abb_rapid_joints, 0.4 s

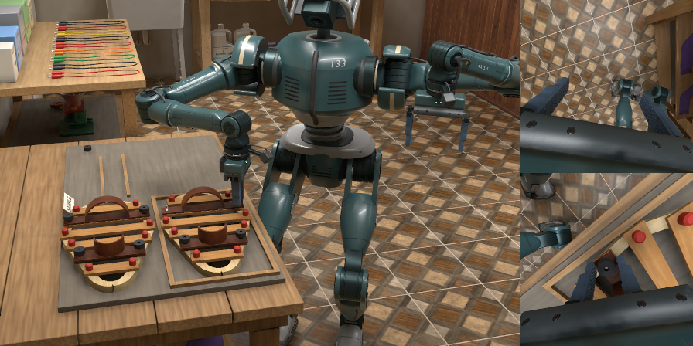R joints 71 43 -80 118 -103 93 -22, 385 -144 62, 0 1 -100, 100 9 0, 33. L joints 116 71 -92 111 107 -108 42, 380 342 274, 0 0 -100, 0 -100 0, 110. Torso joints 255. Base. Camera 1920 356 855, -88 -25 -41, -28 96 0
T_ROB_R: MoveAbsJ [71.4,43.4,-80.2,117.7,-103.0,92.7,-22.4], vmax, fine, tool0;
T_ROB_R: g_MoveTo 33.1;
T_ROB_L: MoveAbsJ [116.5,71.5,-92.0,110.6,106.5,-108.2,41.7], vmax, fine, tool0;
T_ROB_L: g_MoveTo 110.0;
Set_torso [255.1];
Set_base [0.0,0.0,0.0];

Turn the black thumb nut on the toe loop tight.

T_ROB_R: MoveAbsJ [74.5,43.5,-83.6,117.5,-101.5,90.8,-77.9], vmax, fine, tool0;
Set_base [0.2,0.1,0.0];
